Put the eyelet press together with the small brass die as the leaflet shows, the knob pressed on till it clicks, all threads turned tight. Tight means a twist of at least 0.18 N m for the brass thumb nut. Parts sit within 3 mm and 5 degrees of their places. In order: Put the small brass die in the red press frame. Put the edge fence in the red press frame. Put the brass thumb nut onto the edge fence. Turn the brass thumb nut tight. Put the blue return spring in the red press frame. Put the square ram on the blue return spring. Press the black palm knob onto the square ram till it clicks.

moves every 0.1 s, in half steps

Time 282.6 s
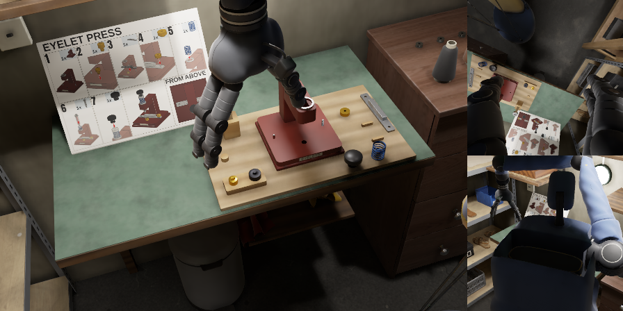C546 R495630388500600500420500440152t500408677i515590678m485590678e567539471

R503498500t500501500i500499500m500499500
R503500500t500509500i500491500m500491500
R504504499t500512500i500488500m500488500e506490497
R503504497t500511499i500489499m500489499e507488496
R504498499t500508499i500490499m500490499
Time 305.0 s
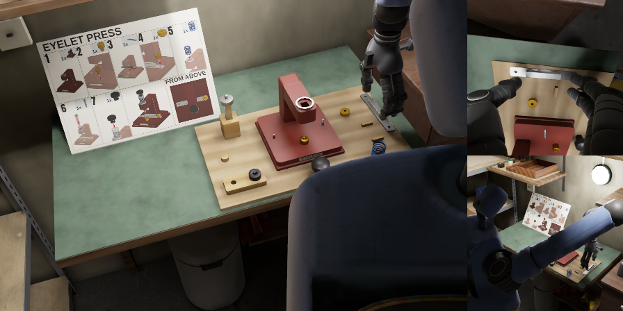C546 R573717500500600500531500405090t500444677i515556678m485556678e654575448

R512502513501484499500e519530509
hold
hold
hold
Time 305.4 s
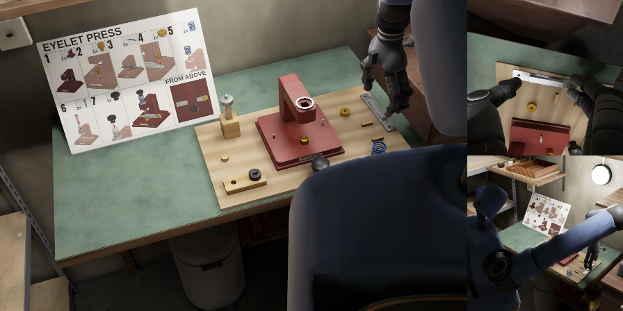C546 R576718502500600500541500409090t500444677i515556678m485556678e656578449

hold
R499504496
R497514494500502500500
R497524494
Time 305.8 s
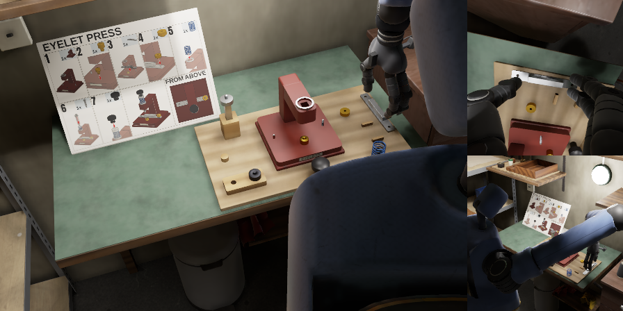C546 R576719502500600500540500408090t500444677i515556678m485556678e656579449

R497530497
R497526497
R497516497
R497506497
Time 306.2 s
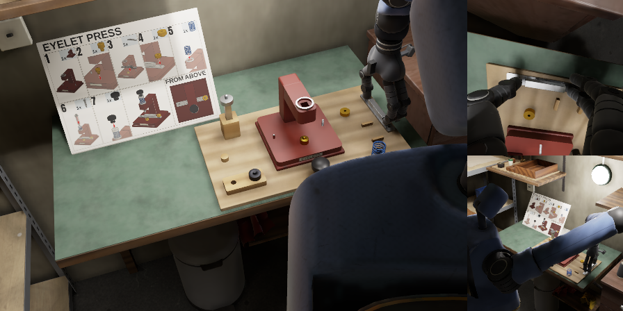C546 R575724502500600500540500408090t500444677i515556678m485556678e656583451

hold
R499504499
hold
Rm500500501
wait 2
R499502499t500508500i500491501m500491501
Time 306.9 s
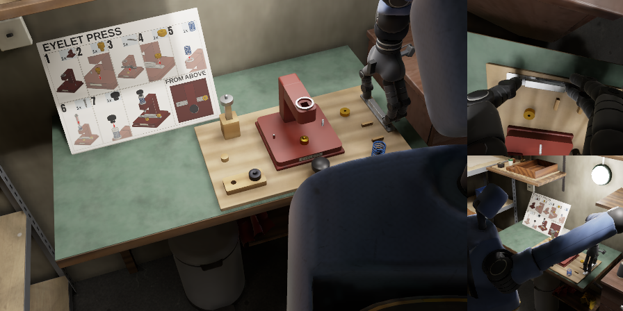C546 R575724502500600499540500408090t500444677i515556678m485556678e656583451

Rt500511499i500488500m500488500
Rt500511500i500488500
Rt500512500i500488500m500488500
Rt500501500i500501500m500499500
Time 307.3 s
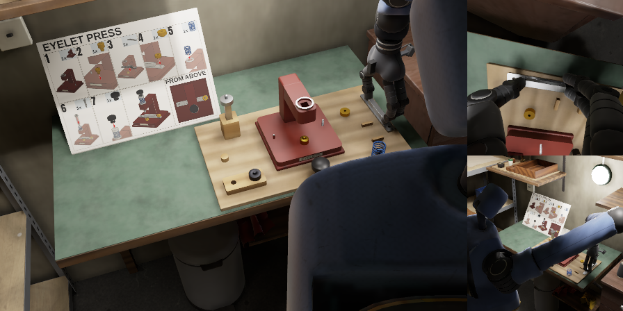C546 R575724502500600500540500408071t500452677i515541678m485550678e656583451

R500502497t500505499i500499499m500495500
Rt500510498i500496499m500491499
Rt500514498i500492499m500488500
Rm500488499
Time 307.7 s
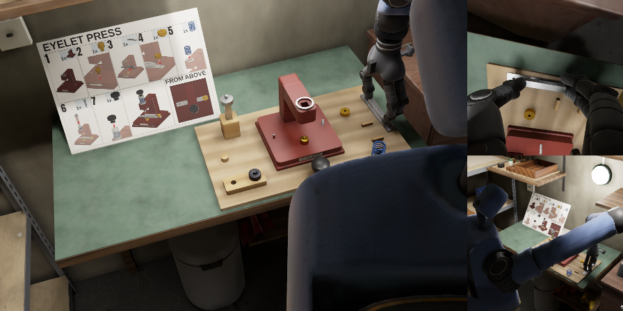C546 R575724502500600500540500408068t500453676i515537677m485550678e656583451

Rt500516498i500494499m500485499
Ri500495499
Rm500484499
hold
hold
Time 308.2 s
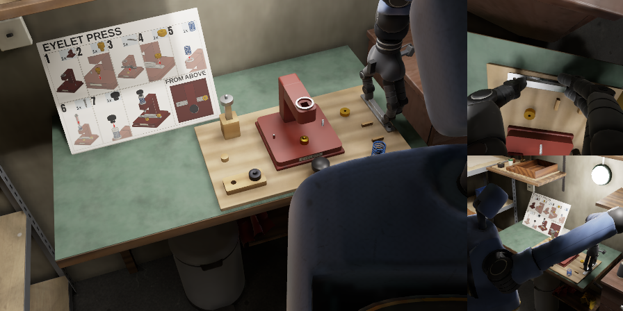C546 R575724502500600500540500408064t500454676i515532676m485550678e656583451

R499490496
R497478494501504499500
R484464485501514499500
R469458472500528500500
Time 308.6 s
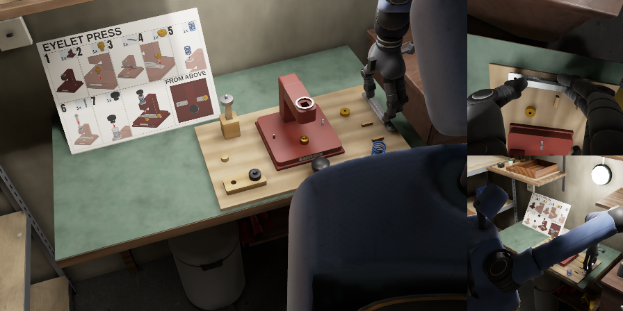C546 R575721501500600500536500407064t500455676i515532676m485551678e656581450

R453460454500542500500e490492498
R443466443500554500500e486496502
R432470434500562500500e480502508
R427472431500566500500e474506513
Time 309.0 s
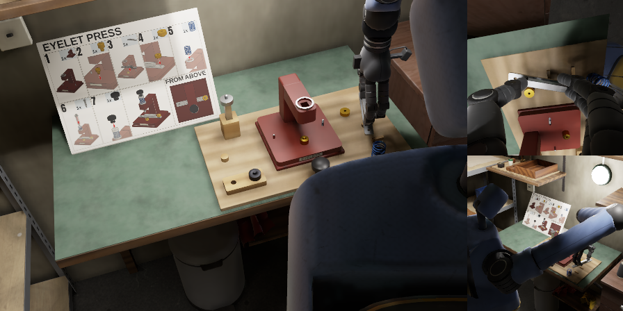C546 R564714490500600501500501400064t500455676i515532676m485551678e654579450

R426476430497568500500e468508515
R426480427497568500500e464510517
R424484426499568501500e461514517
R424486426500568500500e455514519
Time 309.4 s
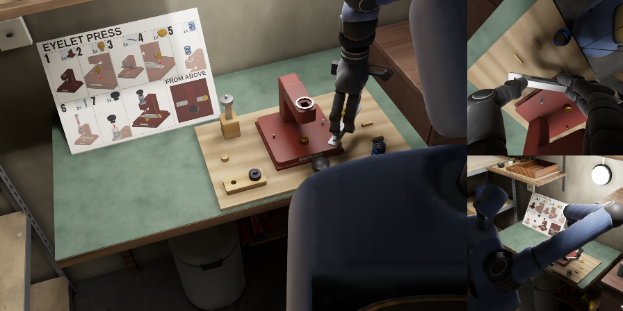C546 R549710475500600500452500412064t500455676i515532676m485551678e646580453

R424488428500568500500e451516520
R421492428499568501500e444518521
R422498435499566501500e438524521
R424500452499562501500e437524520
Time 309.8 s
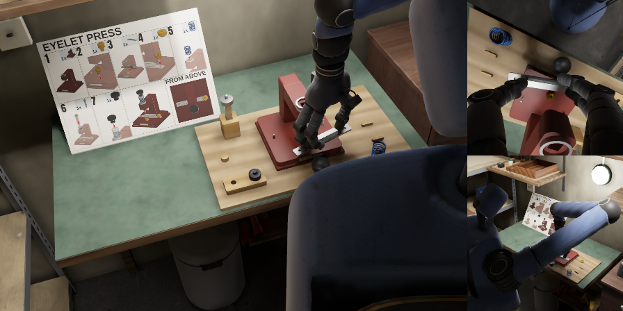C546 R533709461500600501416500445063t500455676i515532676m485551678e634583457

R442502507499540501500e454520515
R462502562499518501500e470518511
R479500590m500481498e480514508
R483500586500500500500
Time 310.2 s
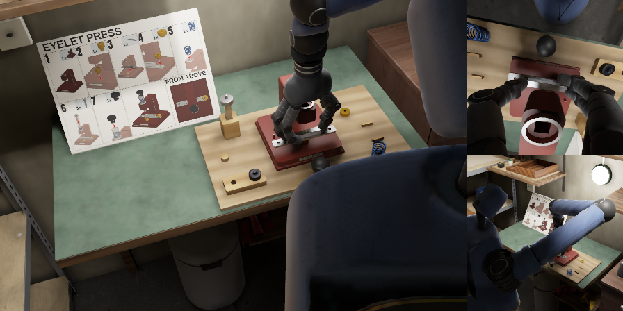C546 R524710469500600499407500462063t500456676i515532676m485551678e625586459

R486498564
R490496539
R495496515
R498496504
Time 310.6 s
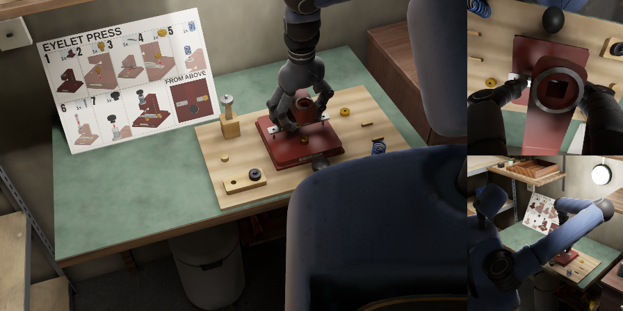C546 R522710479500600499408500462063t500456676i515532676m485551678e622587460

hold
hold
hold
R497500500
R496504501
